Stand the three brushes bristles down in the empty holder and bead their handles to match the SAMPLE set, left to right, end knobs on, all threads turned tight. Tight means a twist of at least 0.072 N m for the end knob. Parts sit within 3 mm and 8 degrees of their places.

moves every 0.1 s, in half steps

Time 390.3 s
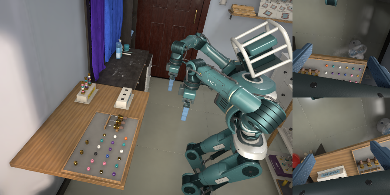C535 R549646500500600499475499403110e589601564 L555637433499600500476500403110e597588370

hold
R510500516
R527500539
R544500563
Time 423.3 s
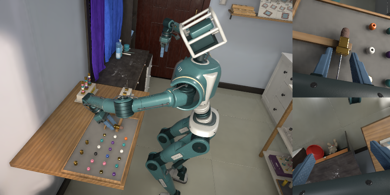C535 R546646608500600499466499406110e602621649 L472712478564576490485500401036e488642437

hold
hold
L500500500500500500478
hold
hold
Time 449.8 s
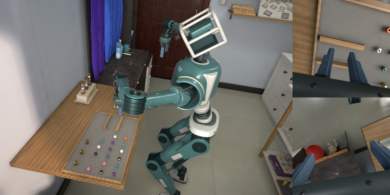C535 R546646608500600499466499406110e602620649 L480695488500600500485500401028e500623417

L483544411
L483542413
L486538423
L488532437
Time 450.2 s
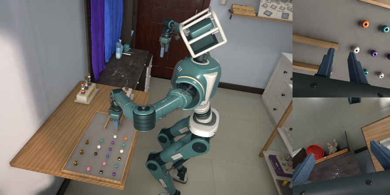C535 R546646608500600499466499406110e602620649 L477705469500600500485500401028e511630405

L490524455
L494516470
L498508486
L500504496500500500500
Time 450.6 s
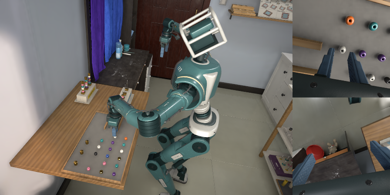C535 R546646608500600499466499406110e602620649 L475708462500600500485500401028e515633402

hold
L500500500
L500502500
L500514500
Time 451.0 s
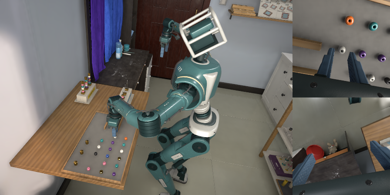C535 R546646608500600499466499406110e602620649 L475709462500600500484500401028e515633402

L500528498
L500530498
L500526500
L500514500
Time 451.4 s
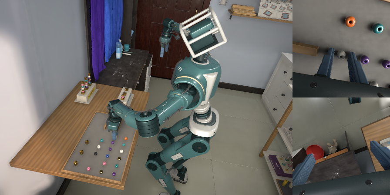C535 R546646608500600499466499406110e602620649 L475715461500600500484500401028e514634403

hold
hold
L500500502500500500484
hold
L500500500
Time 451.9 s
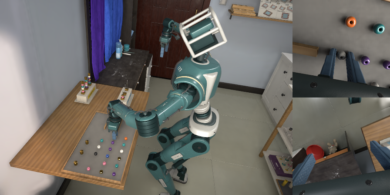C535 R546646608500600499466499406110e602620649 L475715462500600500484500401017e514634403

hold
hold
hold
L499472508
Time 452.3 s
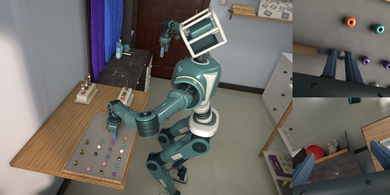C535 R546646608500600499466499406110e602620649 L475715462500600500485500401016e514634403

L501446520
L502436550
L504442578
L503444590
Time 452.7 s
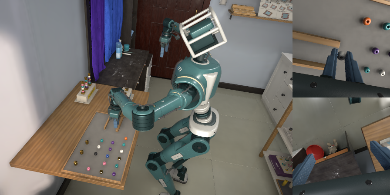C535 R546646608500600499466499406110e602620649 L476701474500600500485500401016e509630407

L504446594
L504446594e446462571
L504448594e451460577
L504448594500500500500e457462578
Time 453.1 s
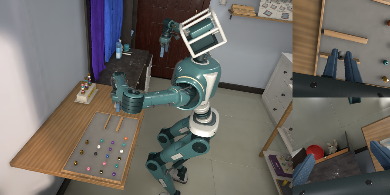C535 R546646608500600499466499406110e602620649 L476690495500600500485500401015e497622422

L504450594e462466581
L504452596e467470587
L505458600e473470588
L505466602
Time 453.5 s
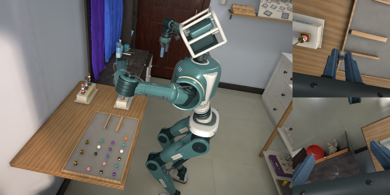C535 R546646608500600499466499406110e602621649 L477680517500600499484499401015e490615441

L503474602
L503486590
L504492578
L503498556
